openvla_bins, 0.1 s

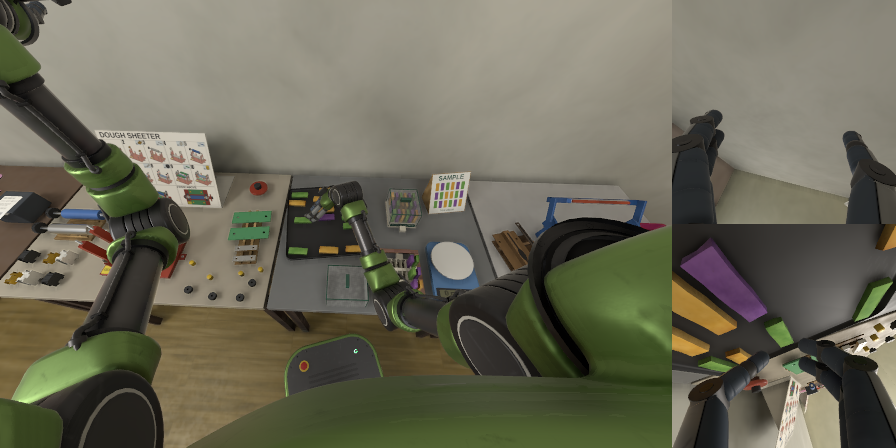R -95 -45 880, -65 43 63, -21 70 -69, 31, tips 0 -25 146, 12 24 147, -12 23 147. L -499 -397 319, -39 -89 24, -22 34 91, 126, tips 0 75 145, 12 -74 147, -12 -74 147. Base. Head -14 57. Camera 781, 0 -54 -84

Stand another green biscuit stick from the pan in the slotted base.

127 128 130 129 125 131 64 128 128 128 128 128 128 128 128 128 128 128 128 128 128 128 255 128 128 128 128 128 128 128 128 128 128 128 128 128 128
